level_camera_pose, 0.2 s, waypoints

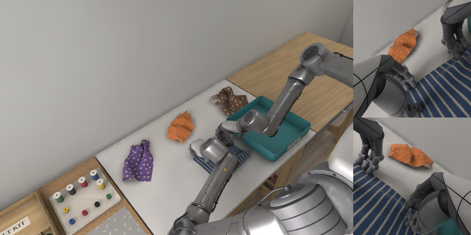R 179 969 810, -8 100 -4, -70 -3 72, 13, tips 18 42 130, 24 68 133, 6 74 133, -11 74 131. L 70 968 723, 6 100 7, 53 3 -85, 33, tips 15 -27 133, 25 -75 135, 7 -78 135, -11 -76 131. Base. Camera 1783, -4 70 71, 100 5 0
R545742452492600496430497572013t500500500i500500500m500500500r500500500 L517742431506600507553503415033t500500500i500500500m500500500r500500500 B500500500

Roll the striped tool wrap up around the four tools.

R545743452492600496430497572016t497484504i501507502m501502502r500502500 L517743430506600507553503415000t503470490i498518495m500510497r500504500
